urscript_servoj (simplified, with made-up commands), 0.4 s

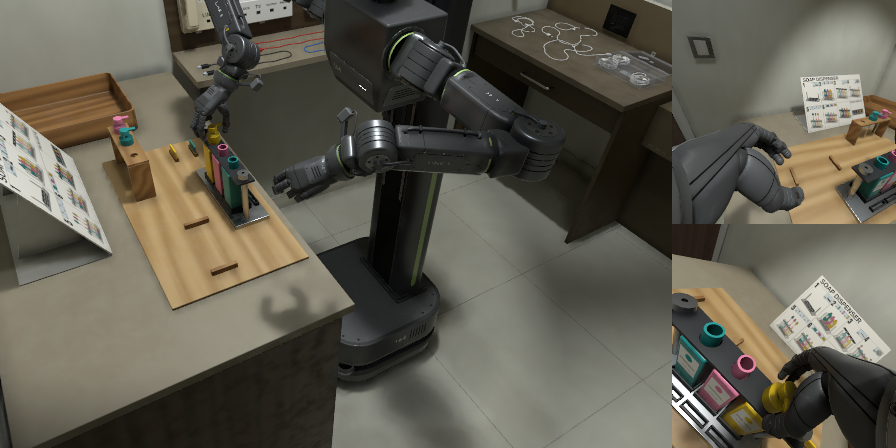R joints 120 30 -130 128 54 -58 104, 460 -77 965, -1 -1 -100, 99 12 -1, 44, tips 12 11 104, 20 68 105, 5 68 105, -8 34 54, -18 33 49. L joints 123 97 -118 122 105 -45 34, 440 296 1060, 0 -65 -76, -100 -1 0, 36, tips 12 -15 104, 20 -63 106, 5 -63 106, -9 -34 56, -18 -33 50. Torso joints 718. Base. Camera 818 1045 1698, -41 -63 -66, -86 51 4
right: servoj([2.0913, 0.5221, -2.2626, 2.2301, 0.9475, -1.0149, 1.8125])
right: rq_move(116)
right: set_thumb([0.012, 0.011, 0.104])
right: set_index([0.020, 0.068, 0.105])
right: set_middle([0.005, 0.068, 0.105])
right: set_ring([-0.008, 0.034, 0.054])
right: set_little([-0.018, 0.033, 0.049])
left: servoj([2.1390, 1.6974, -2.0642, 2.1292, 1.8404, -0.7840, 0.5981])
left: rq_move(142)
left: set_thumb([0.012, -0.015, 0.104])
left: set_index([0.020, -0.063, 0.106])
left: set_middle([0.005, -0.063, 0.106])
left: set_ring([-0.009, -0.034, 0.056])
left: set_little([-0.018, -0.033, 0.050])
set_torso([0.718])
set_base([0.000, 0.000, 0.0000])

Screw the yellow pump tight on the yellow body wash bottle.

right: servoj([2.0031, 0.7523, -2.2061, 2.1586, 1.1153, -0.6209, 0.8887])
right: set_index([0.020, 0.067, 0.105])
right: set_middle([0.005, 0.067, 0.105])
right: set_ring([-0.008, 0.034, 0.055])
left: servoj([2.1381, 1.6976, -2.0655, 2.1279, 1.8408, -0.7829, 0.5956])
left: set_thumb([0.013, -0.014, 0.105])
left: set_middle([0.005, -0.064, 0.105])
set_base([0.000, 0.000, -0.0003])
